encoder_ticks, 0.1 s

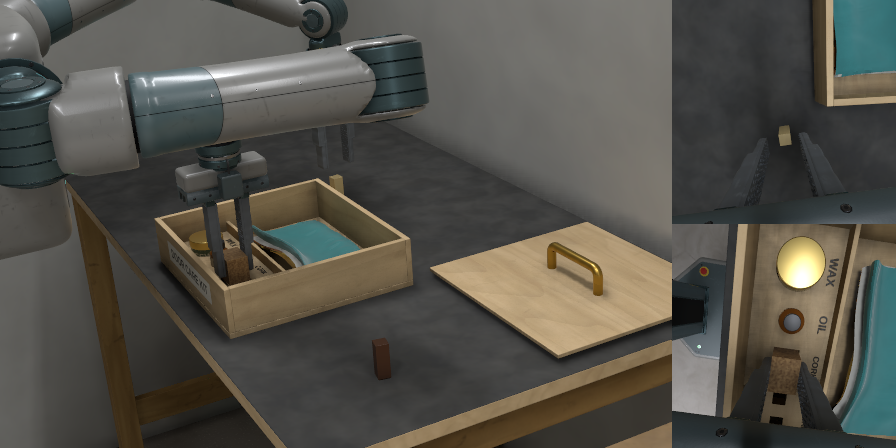R joints 91 13 -105 131 -99 78 28, 369 -2 49, 0 0 -100, 100 1 0, 33. L joints 101 37 -114 91 99 -73 -33, 659 244 89, 0 0 -100, -99 -11 0, 42. Torso joints 720. Base. Camera -83 -1499 741, 36 85 -38, 90 -42 -9
3083,2197,851,3539,919,2939,2368,33,3202,2471,754,3087,3173,1219,1674,42,720,0,0,2048

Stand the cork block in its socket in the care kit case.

3080,2197,850,3538,915,2938,2368,30,3203,2471,754,3087,3174,1218,1674,42,719,0,0,2048
